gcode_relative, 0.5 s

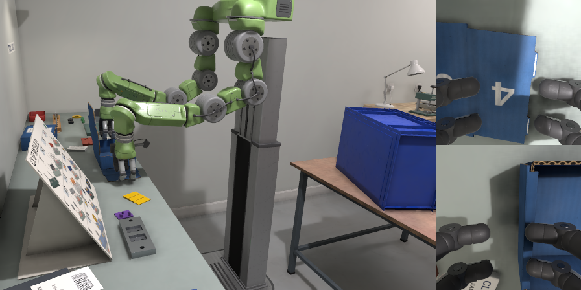R 524 -186 59, 5 1 -100, -6 100 1, 28, tips 19 -22 130, 18 22 130, -18 23 131, -18 -22 130. L 505 148 12, 1 -20 -98, -6 98 -20, 48, tips 18 32 131, 18 -32 131, -18 -32 131, -18 32 131. Base. Camera 683 1350 505, -40 -87 -29, -92 40 5

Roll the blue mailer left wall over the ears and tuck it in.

T1 G91 G1 X0.0 Y0.0 Z0.0 A0.0 B0.0 C0.0 S39.2
T1 M100 (index) 0.0 1.1 0.3
T1 M100 (middle) 0.0 0.3 -1.0
T2 G91 G1 X-0.7 Y-7.9 Z-9.4 A-0.7 B-0.5 C-0.8 S48.3
